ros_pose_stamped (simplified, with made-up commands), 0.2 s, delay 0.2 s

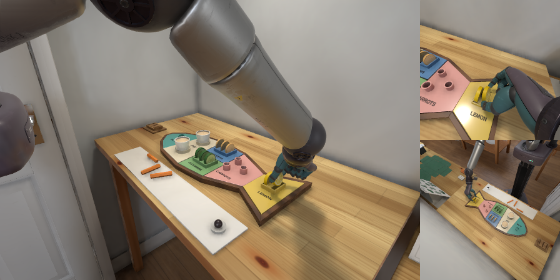R 645 -195 67, -1 44 -90, 100 2 -1, 24, tips 15 19 125, 15 72 126, 6 44 68, -10 41 60, -21 41 54. Base. Camera 165 -492 413, 57 71 -40, 77 -64 -2
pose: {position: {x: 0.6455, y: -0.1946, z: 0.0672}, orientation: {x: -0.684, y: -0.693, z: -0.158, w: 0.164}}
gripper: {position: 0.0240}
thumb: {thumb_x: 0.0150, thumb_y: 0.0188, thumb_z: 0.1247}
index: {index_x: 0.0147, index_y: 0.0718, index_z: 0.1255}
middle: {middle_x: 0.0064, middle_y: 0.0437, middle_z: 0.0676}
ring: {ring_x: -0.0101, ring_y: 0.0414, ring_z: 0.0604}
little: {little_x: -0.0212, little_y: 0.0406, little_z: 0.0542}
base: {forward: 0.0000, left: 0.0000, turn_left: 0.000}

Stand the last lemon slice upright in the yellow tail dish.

pose: {position: {x: 0.6450, y: -0.1930, z: 0.0628}, orientation: {x: -0.679, y: -0.690, z: -0.175, w: 0.178}}
gripper: {position: 0.0085}
thumb: {thumb_x: 0.0140, thumb_y: 0.0238, thumb_z: 0.1237}
index: {index_x: 0.0152, index_y: 0.0667, index_z: 0.1247}
middle: {middle_x: 0.0064, middle_y: 0.0437, middle_z: 0.0678}
ring: {ring_x: -0.0102, ring_y: 0.0414, ring_z: 0.0605}
little: {little_x: -0.0212, little_y: 0.0406, little_z: 0.0552}
